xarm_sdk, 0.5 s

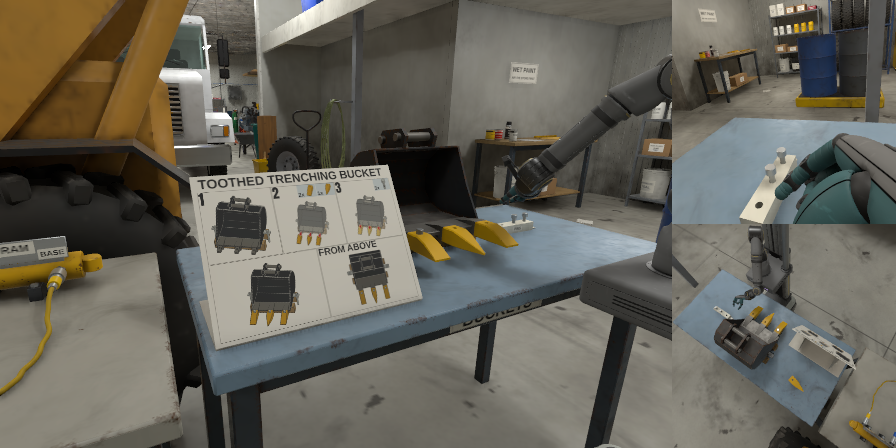R 474 87 133, 79 -1 -61, -1 -100 0, 18, tips 13 18 104, 13 61 106, 5 36 62. Base. Camera -302 1037 378, 86 -43 -27, -45 -89 0
arm.set_servo_cartesian([473.6, 87.2, 132.5, -179.9, -52.1, -0.7])
arm.set_gripper_position(188)
arm.move_thumb(12.5, 18.2, 104.2)
arm.move_index(12.5, 60.9, 105.5)
arm.move_middle(5.3, 36.3, 61.9)
base.move(0.0, 0.0, 0.0)

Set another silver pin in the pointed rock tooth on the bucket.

arm.set_servo_cartesian([494.7, -24.6, 94.2, -179.8, -52.2, -9.8])
arm.move_thumb(12.8, 18.3, 104.2)
arm.move_index(12.5, 60.9, 105.4)
arm.move_middle(5.2, 36.6, 61.3)
base.move(0.1, -0.1, 0.0)
